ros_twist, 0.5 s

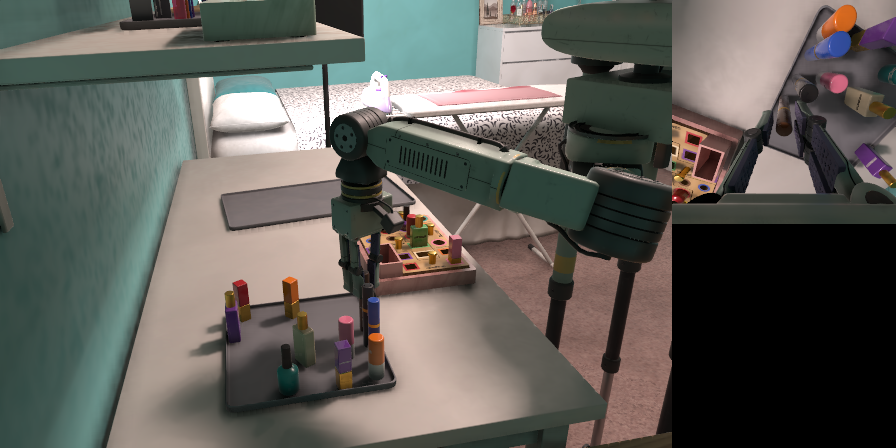R 650 -114 901, 0 0 -100, 99 10 0, 27. Base. Camera 1073 562 1344, -45 -80 -39, -86 50 -4

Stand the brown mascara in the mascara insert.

twist: {linear: {x: 0.000, y: 0.000, z: 0.000}, angular: {x: 0.00, y: 0.00, z: 0.00}}
gripper: {position: 0.009}
cmd_vel: {linear: {x: 0.000, y: 0.000}, angular: {z: 0.000}}
